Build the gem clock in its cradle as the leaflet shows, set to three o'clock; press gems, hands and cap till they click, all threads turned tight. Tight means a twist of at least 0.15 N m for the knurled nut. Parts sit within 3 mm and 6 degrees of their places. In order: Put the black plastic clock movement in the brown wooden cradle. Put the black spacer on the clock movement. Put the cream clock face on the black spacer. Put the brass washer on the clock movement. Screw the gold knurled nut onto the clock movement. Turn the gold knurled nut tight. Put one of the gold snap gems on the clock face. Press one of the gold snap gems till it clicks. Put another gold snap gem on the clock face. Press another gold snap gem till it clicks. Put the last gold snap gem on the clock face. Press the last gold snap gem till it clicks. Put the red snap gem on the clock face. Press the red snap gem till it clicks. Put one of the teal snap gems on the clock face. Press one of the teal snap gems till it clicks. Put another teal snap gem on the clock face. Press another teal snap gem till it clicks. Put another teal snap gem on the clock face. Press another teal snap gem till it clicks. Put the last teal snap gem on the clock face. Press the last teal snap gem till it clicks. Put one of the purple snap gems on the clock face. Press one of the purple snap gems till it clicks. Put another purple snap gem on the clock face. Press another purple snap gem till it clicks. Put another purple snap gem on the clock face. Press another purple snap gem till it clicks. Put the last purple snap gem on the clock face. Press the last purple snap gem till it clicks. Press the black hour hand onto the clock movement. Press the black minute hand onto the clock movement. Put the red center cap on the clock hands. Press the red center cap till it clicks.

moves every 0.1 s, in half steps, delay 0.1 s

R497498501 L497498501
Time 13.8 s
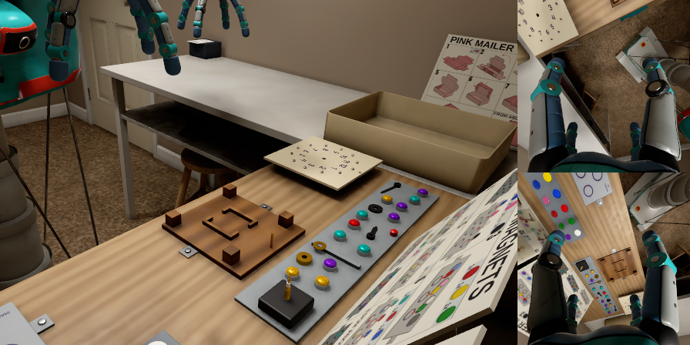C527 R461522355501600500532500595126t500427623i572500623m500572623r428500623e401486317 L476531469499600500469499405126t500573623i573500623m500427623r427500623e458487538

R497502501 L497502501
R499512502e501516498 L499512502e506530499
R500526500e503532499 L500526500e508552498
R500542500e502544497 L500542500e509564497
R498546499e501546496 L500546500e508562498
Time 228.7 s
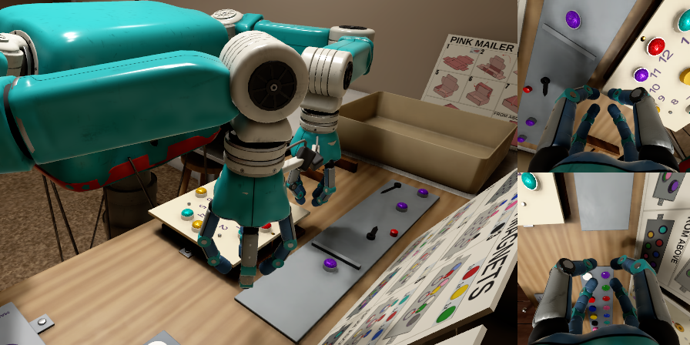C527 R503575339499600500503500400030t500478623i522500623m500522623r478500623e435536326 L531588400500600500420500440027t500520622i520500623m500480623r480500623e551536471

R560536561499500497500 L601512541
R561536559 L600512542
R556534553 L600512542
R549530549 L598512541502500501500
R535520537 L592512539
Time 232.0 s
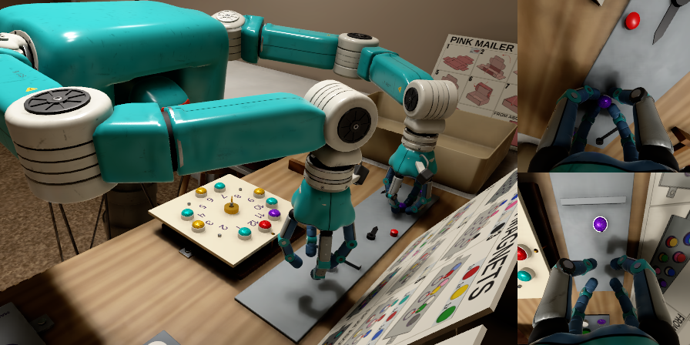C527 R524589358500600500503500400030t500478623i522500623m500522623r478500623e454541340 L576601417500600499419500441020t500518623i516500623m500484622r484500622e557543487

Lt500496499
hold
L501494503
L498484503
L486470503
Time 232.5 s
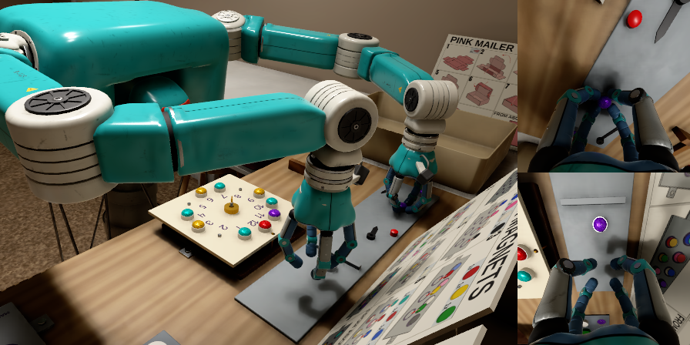C527 R524589358500600500503500400030t500478623i522500623m500522623r478500623e454541340 L576601417500600500420500440018t500516623i515500622m500485622r484500622e557543487

L470460501
L445462498
L420472496
L403478496
L396482496
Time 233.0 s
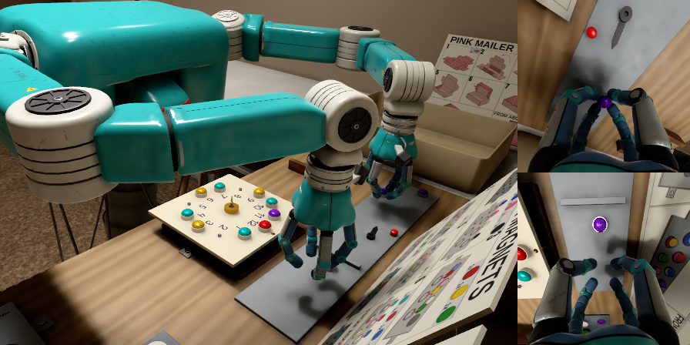C527 R524589358500600500503500400030t500478623i522500623m500522623r478500623e454541340 L562593417500600500420500440018t500516623i515500622m500485622r484500622e558539489

L395484498
R501498503 L395486498
R508502513 L394486495
R516506526 L394484495
R528512544 L396484496500498500500
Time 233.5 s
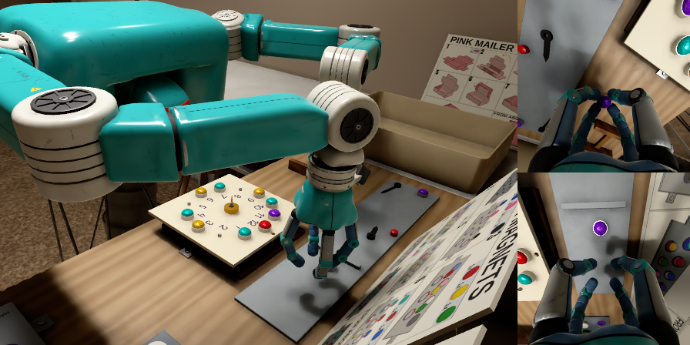C527 R526590361500600500503500400030t500478623i522500623m500522623r478500623e456542342 L531589415500600500420500440018t500516623i515500622m500485622r484500622e556537483

R536516554 L396486496
R533516544 L393488496500500500500
R519512528 L396492496
R508506513 L406500496
R501502506 L420506496
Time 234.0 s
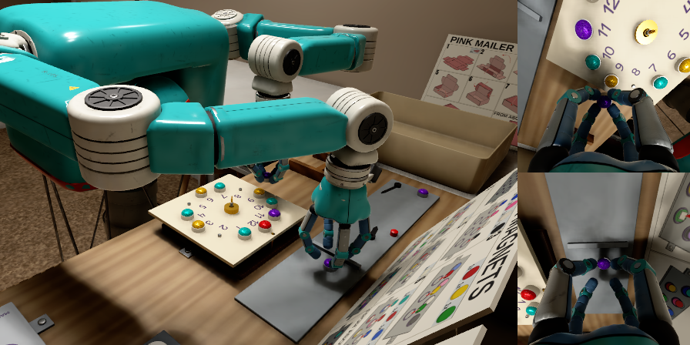C527 R532594370499600500503500400030t500478623i522500623m500522623r478500623e463543350 L505587414500600500420500440018t500516623i515500622m500485622r484500622e552536472

R499500502 L448510498
L473510501
L489508502
L497504501
hold
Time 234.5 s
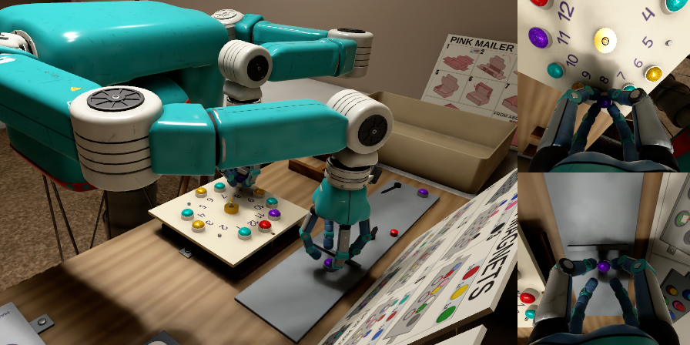C527 R533595370500600500503500400030t500478623i522500623m500522623r478500623e463544350 L495590414500600500420500440018t500516623i515500622m500485622r484500622e547537464

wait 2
L499500502i494499497r507499497
L499504502i494499497r507499497
L500506500i494499497r507499497
L500506500i494499497r507499497
L499506502i494499497r507499497
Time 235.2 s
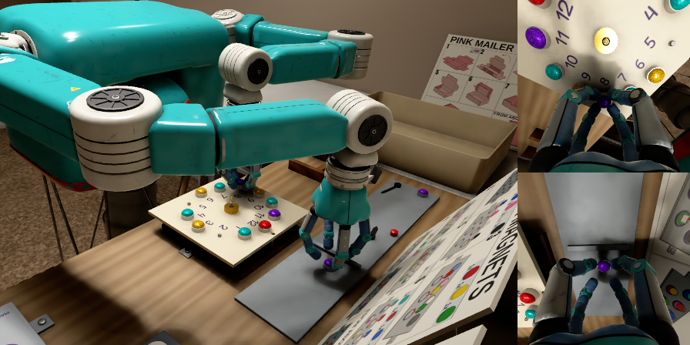C527 R533595370500600500503500400030t500478623i522500623m500522623r478500623e463544350 L496591414500600500420500440018t500516623i515500622m500485622r484500622e547538464

L497508501i494499497r507499497
L497508501i494499497r507499497
L499508502i494499498r507499498
L499506502i494498498r507498497
L499496502i494498498r506498498
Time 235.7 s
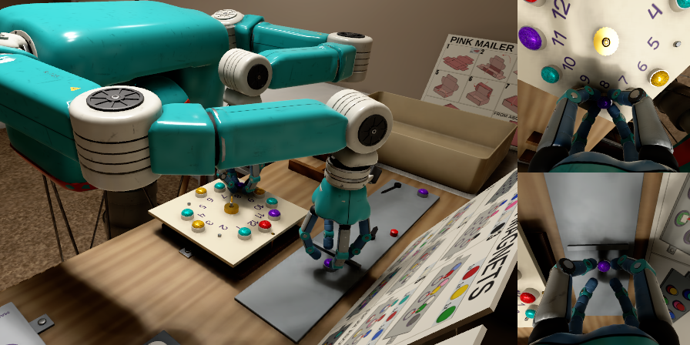C527 R533595370500600500503500400030t500478623i522500623m500522623r478500623e463544350 L495593414500600500420500440018t500516622i515500622m500485622r484500622e547539464

Li494498498r506498498
Li494498497m500507497r506498497
Li494498497r507498497
Li494498497r507498497
Li494498497r506498497
Lt500498499i497499499m500504499r504499499
Lt500499500i499500500m500501500r501500500
Lt500501500i501500500m500499500r499500500
Lt500503500i503500500m500497500r497500500
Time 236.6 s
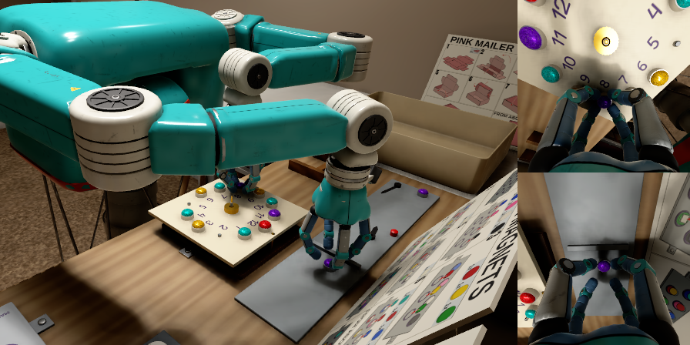C527 R533595370500600500503500400030t500478623i522500623m500522623r478500623e463544350 L495593414500600500420500440020t500517623i516500623m500484623r483500623e547539464

L499492502t500504500i503500500m500497500r497500500
L499482502t500503500
L497478501i503500500m500497500r498500500
L497486501t500501500r498500500
Li502500500m500497500
hold
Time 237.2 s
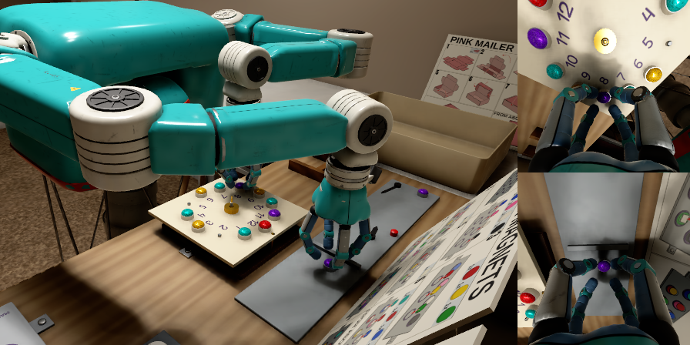C527 R533595370500600500503500400030t500478623i522500623m500522623r478500623e463544350 L495590414500600500420500440027t500521623i520500623m500480623r480500623e547537464

Lr499500500
R497498501 Lt500493500i494500500m500507500r504500500
R498504499 L500498500t500491500i491500500m500510500r508500500
R498508499 L500500500t500496499i494500498m500506498r507500498
R499510502 Lt500499500i499500500m500501500r501500500
R499508502 L499502502t500498499i498500499m500503499r503500499
